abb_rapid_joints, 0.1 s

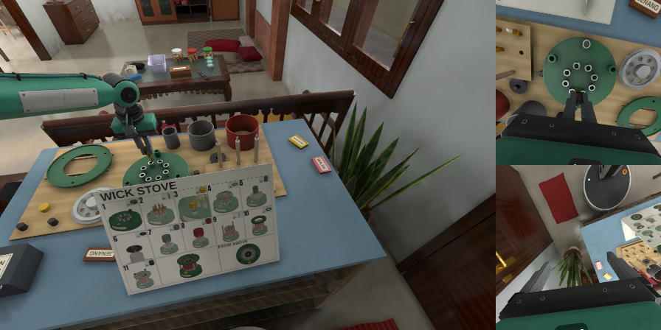R joints 164 71 -126 110 -57 115 -140, 389 -427 543, 0 0 -100, 0 100 0, 110. L joints 105 44 -122 85 103 -69 47, 662 323 181, 1 0 -100, -19 98 0, 11. Torso joints 687. Base. Head 0 47. Camera 134 -1 677, 68 0 -73, 0 -100 0
T_ROB_R: MoveAbsJ [164.5,71.0,-126.3,110.4,-56.8,115.4,-140.5], vmax, fine, tool0;
T_ROB_R: g_MoveTo 110.0;
T_ROB_L: MoveAbsJ [105.2,43.7,-122.4,85.2,103.3,-69.1,46.8], vmax, fine, tool0;
T_ROB_L: g_MoveTo 10.5;
Set_torso [686.5];
Set_base [0.0,0.0,0.0];
Set_head [0.0,46.9];

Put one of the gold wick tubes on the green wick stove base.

T_ROB_R: MoveAbsJ [164.4,71.0,-126.3,110.3,-56.9,115.4,-140.5], vmax, fine, tool0;
T_ROB_L: MoveAbsJ [104.2,46.4,-121.7,83.4,102.4,-70.0,42.8], vmax, fine, tool0;
T_ROB_L: g_MoveTo 0.0;
Set_base [0.0,0.1,0.0];
Set_head [-0.1,46.9];
